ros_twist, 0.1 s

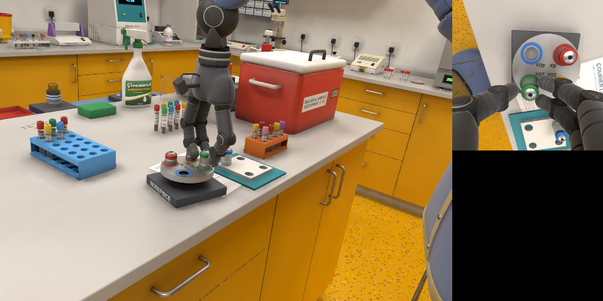R 600 1 95, -1 -1 -100, 87 -49 0, 25, tips 0 -24 176, 15 23 178, -15 22 178. Base. Camera 298 658 380, 34 -87 -36, -91 -40 10

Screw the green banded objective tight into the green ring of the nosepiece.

twist: {linear: {x: 0.002, y: -0.002, z: -0.007}, angular: {x: 0.00, y: 0.00, z: 0.00}}
gripper: {position: 0.016}
thumb: {thumb_x: 0.000, thumb_y: 0.012, thumb_z: 0.000}
index: {index_x: 0.000, index_y: -0.010, index_z: 0.000}
middle: {middle_x: 0.000, middle_y: -0.015, middle_z: 0.000}
cmd_vel: {linear: {x: 0.000, y: 0.000}, angular: {z: 0.00}}
